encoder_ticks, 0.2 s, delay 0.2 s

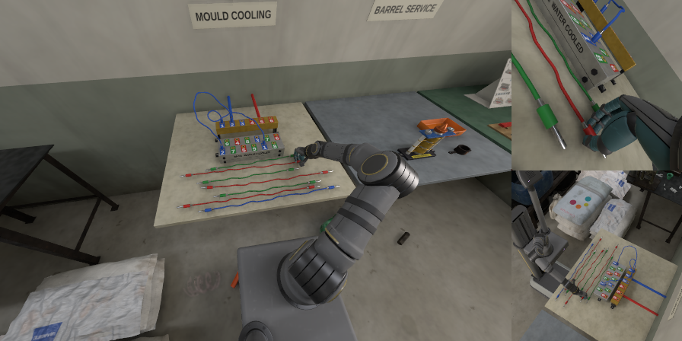R joints 58 52 43 94 -28 13 -28, 567 -161 13, 6 -8 -100, 97 25 4, 12, tips 12 24 104, 20 51 106, 5 48 106. Torso joints 559. Base. Head -9 52. Camera 13 146 675, 62 -9 -78, -15 -99 0
2704,2643,2538,3121,1733,2193,1730,12,12,24,104,20,51,106,5,48,106,559,0,0,2048,1951,2634

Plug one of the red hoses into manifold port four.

2698,2658,2529,3115,1729,2185,1728,0,14,38,102,19,45,104,5,44,103,558,0,0,2048,1951,2634
